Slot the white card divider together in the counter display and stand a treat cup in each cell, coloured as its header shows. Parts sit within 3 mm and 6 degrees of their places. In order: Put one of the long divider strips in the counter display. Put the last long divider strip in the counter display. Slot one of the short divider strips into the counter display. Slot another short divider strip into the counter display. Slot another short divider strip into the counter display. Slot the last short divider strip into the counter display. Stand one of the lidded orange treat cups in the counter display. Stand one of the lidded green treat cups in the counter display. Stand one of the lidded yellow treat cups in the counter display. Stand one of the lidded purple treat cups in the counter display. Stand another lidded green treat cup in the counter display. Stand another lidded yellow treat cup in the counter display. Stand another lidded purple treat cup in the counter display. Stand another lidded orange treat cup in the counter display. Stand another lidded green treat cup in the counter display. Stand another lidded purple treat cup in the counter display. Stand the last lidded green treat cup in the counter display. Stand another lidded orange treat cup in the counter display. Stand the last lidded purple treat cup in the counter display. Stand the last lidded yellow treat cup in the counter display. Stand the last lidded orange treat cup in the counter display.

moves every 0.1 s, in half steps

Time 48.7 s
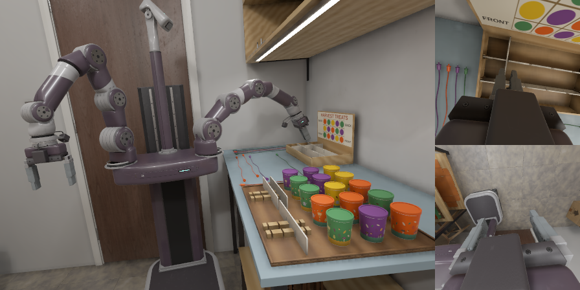C512 R364560421500600501401500484094e387456466 L624566562541591501503500400013e544493528

L461462437500522500500
L447484413500530502500
L440494405500532502500
L439498403500534500500
L440500405498534500500
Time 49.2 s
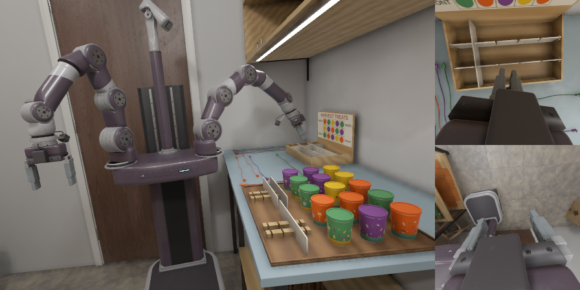C512 R364560421500600501401500484094e387456466 L611563542540591492479501402013e534478518

L438498405498534502500
Re500502500 L437498403498534502500e466460463
L437500403500534502500
L437500403500534502500
L437500403498534502500
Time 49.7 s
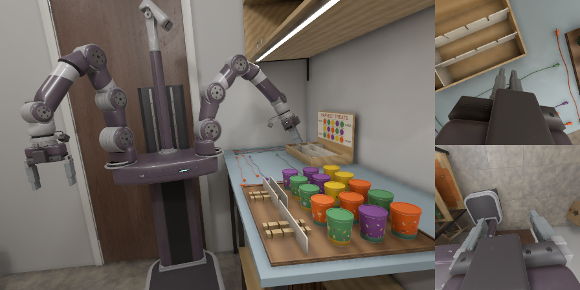C512 R364560421500600501401500484094e387456466 L593563514535591480448501415013e524468508

L437500403498534502500
L438498405498534500500
L438498405498536500500
L438500405498536502500
L437500403498534502500
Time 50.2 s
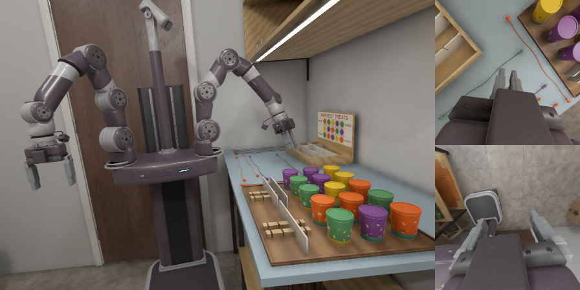C512 R364560421500600501401500484094e387456466 L577563489527591469424500435013e513463499

L437500403498534502500
L438498405498534500500
L438498405498534500500
L438498405498534500500
Re500502500 L436502405498534502500e484490478
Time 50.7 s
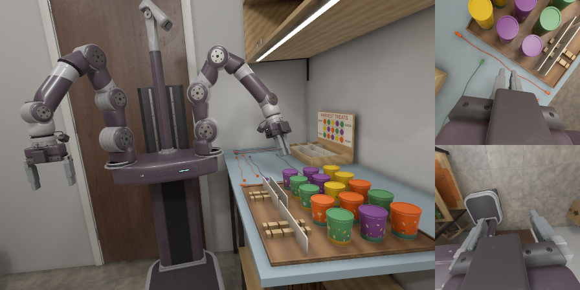C512 R364560420500600501401500484094e387456466 L561563464516591463408500460013e504461492

L436508407498534502500e492494477
L438516407498534500505e498500474
L438522407498534500500e505508471
L438528409498532502500e513512465
Re498498498 L441532412498530502500e518516461
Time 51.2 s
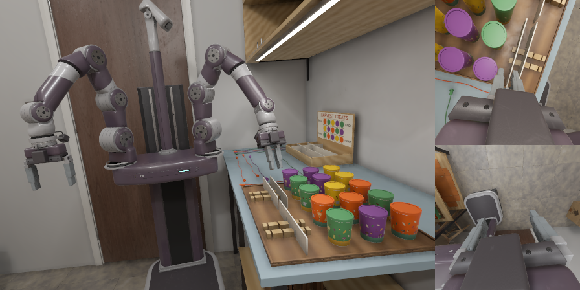C512 R364560420500600501401500484094e387457467 L546568442505592460401500486018e505461484

L447532422498524500500e514516459
L457524438498514500500
L471516460
L487506482
hold
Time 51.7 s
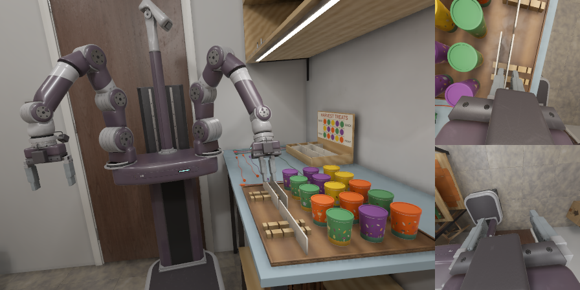C512 R364560420500600501401500484094e387457466 L537574428501592460400500497018e506464477

hold
hold
L500498500
L500508500
L498526498
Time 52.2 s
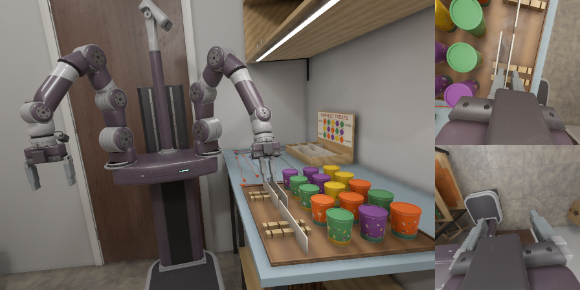C512 R364560420500600501401501484094e387457466 L537575428500591459400499497018e507465477

L498536498498500500500
L500534500
L500526500
L500514500
L500504502500500500482
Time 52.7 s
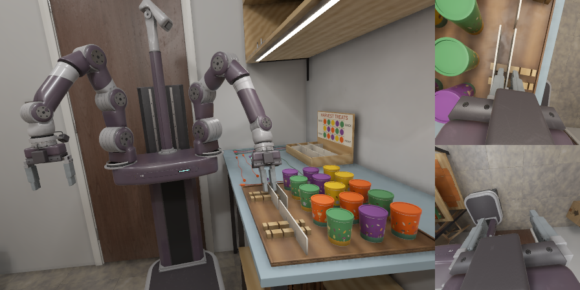C512 R364560420500600501401501484094e387457466 L537582428500591459400499497018e510470474

hold
hold
L500500498
hold
hold
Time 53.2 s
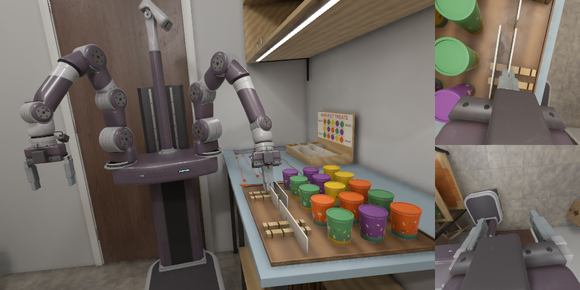C512 R364560420500600501401501484094e387457466 L537582428500591459400499497002e510470474

hold
hold
hold
hold
L500464500
L500428502
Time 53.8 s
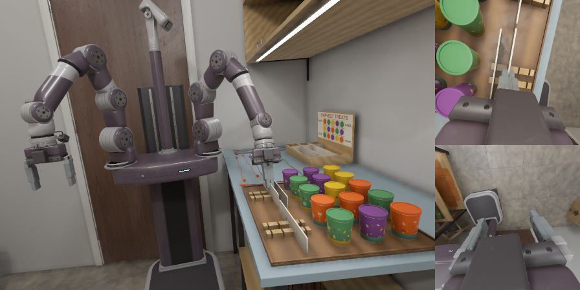C512 R364560420500600501401500484094e387457466 L537577427500591459400499497002e509468475

L501414506
L506420511500496500500
L523440531500488500500
L541462554502478500500
L557484576502470500500
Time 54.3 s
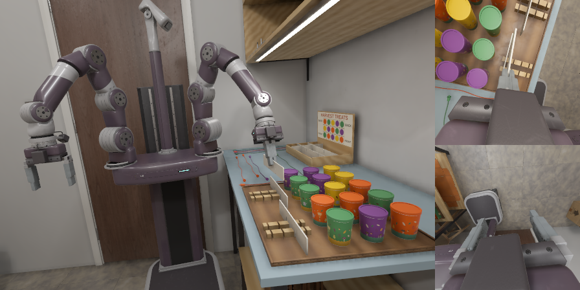C512 R364560420500600501401501484094e387457466 L541562434504591459401499489002e500459484

L565500589502464500500
L570506594502462500500
L570506594502462500500
L571506596502462500500
L569506596502462500500
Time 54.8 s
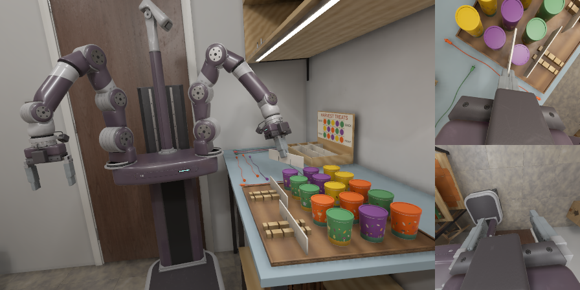C512 R364560420500600501401501484094e387457466 L561562460518591462411498454002e504459490

L569506596502462500500
L571504596504462499500
L569504596504462499500
L569506596502462500500
L569506596502462498500
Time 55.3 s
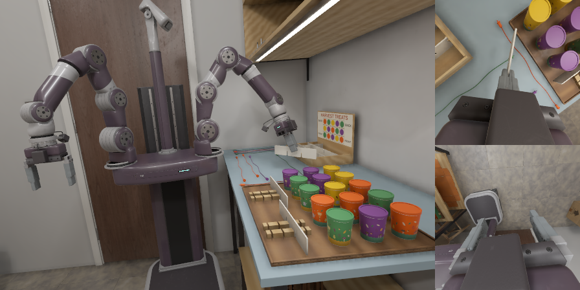C512 R364560420500600501401501484094e387457466 L579564485529591471431498427002e513462496

L566504594502462498500
L566504594502462500500
L567504596502462500500
L567504596502462498500
L566502594502462498500
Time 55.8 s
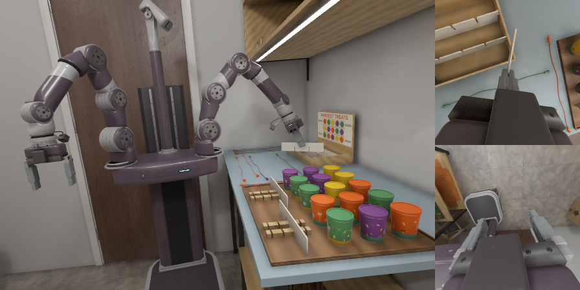C512 R364560421500600501401501484094e387457466 L597565510537591482460499409002e524467504

L566502594502462500500
L566504594502462500500
L567504596502460498500
L565504597502462498500
L562504593502464498500
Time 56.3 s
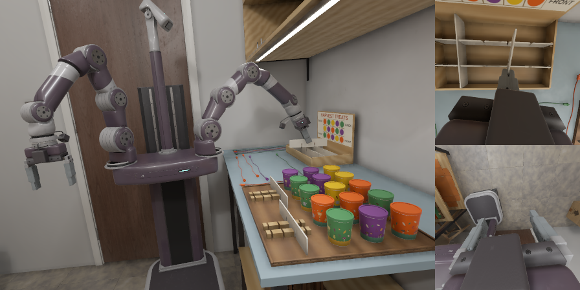C512 R364560421500600501401501484094e387457466 L615566535540592496493499400002e536476514

L559506588502468498500
L548508569502480498500
L532510545
L514506522
hold
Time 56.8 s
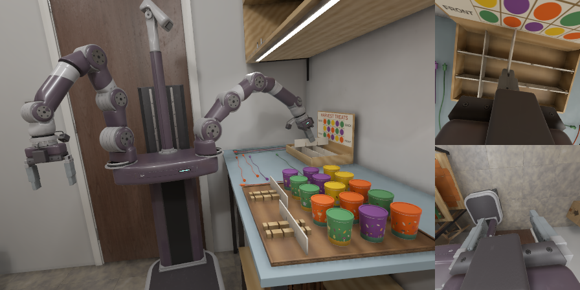C512 R364560421500600501401500484094e387457466 L624569548541591501504499400002e544486521

hold
hold
hold
L500498500
L502500500
L508506501500498500500
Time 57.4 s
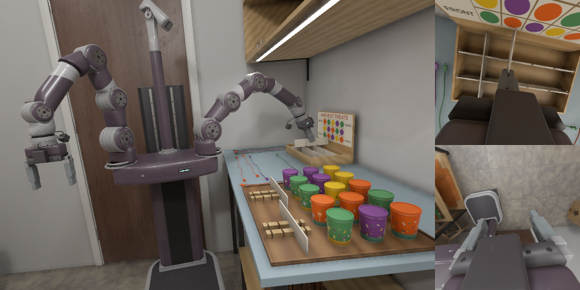C512 R364560421500600501401500484094e387457466 L625569548541591501504499400002e544487521

L508514501
L504522499
L500526498
L498530498
L498534498
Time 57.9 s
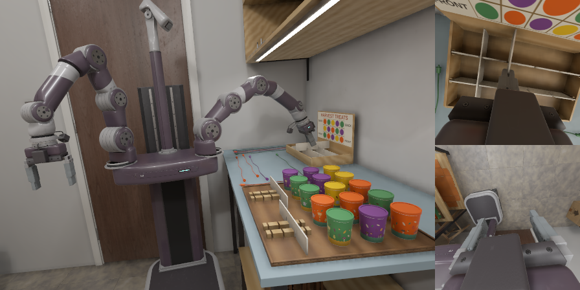C512 R364560421500600501401500484094e387457466 L626576548541591502505499400002e547491521

L498532498
L496526499
L498518498
L498510500
hold
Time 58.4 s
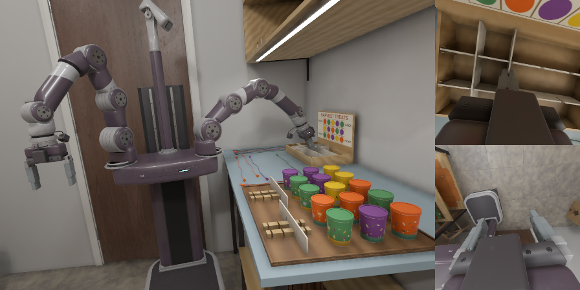C512 R364560421500600501401500484094e387457466 L626582548541591502505499400002e548494522

hold
L498504498500500502511
hold
hold
hold
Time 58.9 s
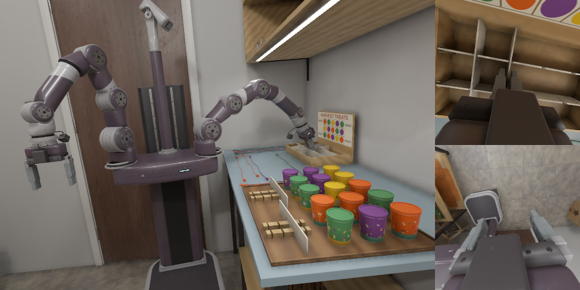C512 R365560421500600501401500484094e387457466 L626583548540592502505499400013e549494522

L498490500
L498458498
L495428495500502500500
L481430471500512500500
L462452443502522502500
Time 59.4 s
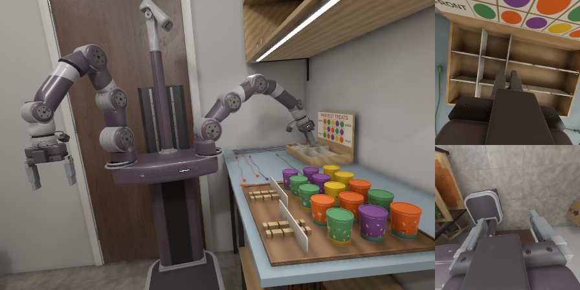C512 R364560421500600501401500484094e387457466 L625573547540592501504500400013e545487520

L448474421502530502500
L440488409503536504500
L435496403503538504500
L433496400501538504505
L433496402501538504500
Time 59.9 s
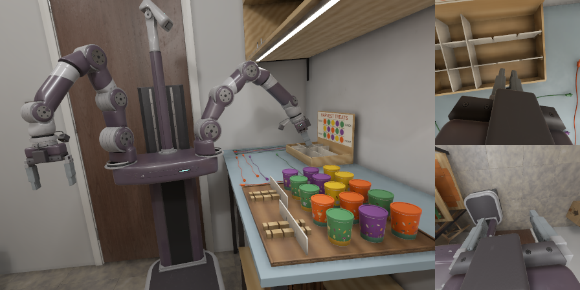C512 R364560421500600501401500484094e387457466 L609568522537592491471502404018e534474510

L433496402501540506500
L433496402501540506500
L433496402501540504500
Re500502500 L433498402501538504500e468472465
L433496402503538504500
